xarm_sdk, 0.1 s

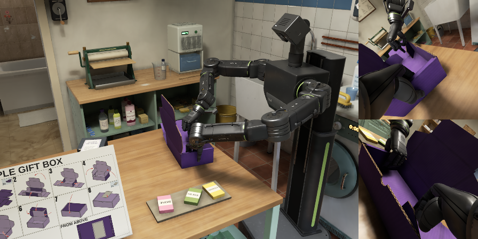R 542 -86 59, 19 9 -98, 88 43 21, 0, tips 18 37 68, 14 41 105, 5 37 62, -8 34 56, -19 32 50. L 557 107 33, -7 1 -100, 4 100 0, 3, tips 12 -32 104, 18 -48 105, 5 -47 104, -11 -46 100, -23 -45 91. Base. Camera 922 1257 765, -22 -89 -41, -97 25 -3
right.set_servo_cartesian([541.6, -86.4, 58.8, 167.9, 0.0, 116.3])
right.set_gripper_position(0)
right.move_thumb(17.7, 37.4, 67.6)
right.move_index(14.3, 40.8, 104.8)
right.move_middle(5.3, 36.8, 62.3)
right.move_ring(-8.1, 33.9, 55.7)
right.move_little(-18.9, 32.5, 50.4)
left.set_servo_cartesian([556.6, 107.3, 33.1, 179.9, -4.0, 177.5])
left.set_gripper_position(34)
left.move_thumb(11.7, -31.9, 103.6)
left.move_index(17.7, -48.1, 104.8)
left.move_middle(4.5, -47.4, 104.1)
left.move_ring(-10.6, -45.6, 100.0)
left.move_little(-22.7, -45.1, 90.7)
base.move(0.0, 0.0, 0.0)

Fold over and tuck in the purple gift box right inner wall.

right.set_servo_cartesian([554.0, -100.7, 61.2, 167.0, -1.2, 115.8])
right.move_thumb(18.1, 36.8, 67.5)
right.move_index(13.9, 40.6, 105.0)
right.move_middle(5.3, 36.9, 62.3)
right.move_ring(-8.1, 33.8, 56.3)
right.move_little(-18.5, 32.5, 50.8)
left.set_servo_cartesian([556.8, 107.5, 32.3, 179.9, -4.0, 177.6])
left.set_gripper_position(4)
left.move_thumb(11.8, -66.8, 81.7)
left.move_index(16.1, -25.2, 91.9)
left.move_middle(4.5, -39.0, 100.4)
left.move_ring(-9.7, -39.1, 96.8)
left.move_little(-22.7, -44.7, 90.5)
base.move(0.1, 0.1, 0.0)
